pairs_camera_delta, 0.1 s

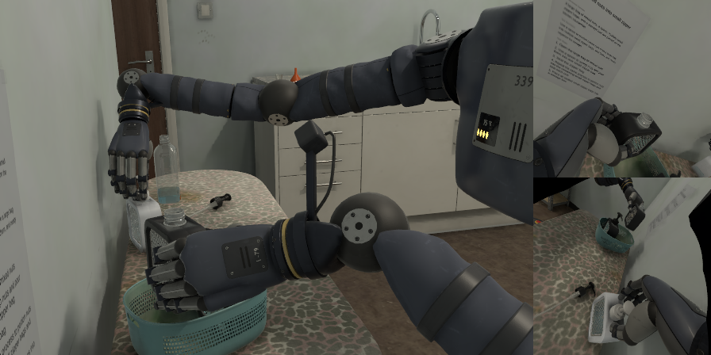R -250 23 990, 1 96 27, 10 27 -96, 42, tips 14 18 124, 21 75 126, 4 75 126, -13 76 122, -28 78 110. L -93 93 563, -49 23 84, 85 -11 52, 34, tips 15 -21 124, 21 -71 126, 4 -70 125, -12 -70 121, -27 -88 110. Camera 1126, -3 -96 -27

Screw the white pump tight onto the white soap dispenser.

R: position x=-1 y=+0 z=+1 rotation rx=+0.2 ry=+0.2 rz=-0.7 grip=-2 thumb thumb_x=+1 thumb_y=+1 thumb_z=+1 index index_x=+0 index_y=-2 index_z=+0 middle middle_x=+0 middle_y=-3 middle_z=+0 ring ring_x=+0 ring_y=-2 ring_z=+0 little little_x=+0 little_y=+0 little_z=+0 | L: position x=+0 y=+0 z=+0 grip=-15 thumb thumb_x=+1 thumb_y=-34 thumb_z=-12 index index_x=-1 index_y=+19 index_z=-5 middle middle_x=+0 middle_y=+10 middle_z=-3 ring ring_x=+0 ring_y=+5 ring_z=-1 little little_x=+0 little_y=-1 little_z=+0
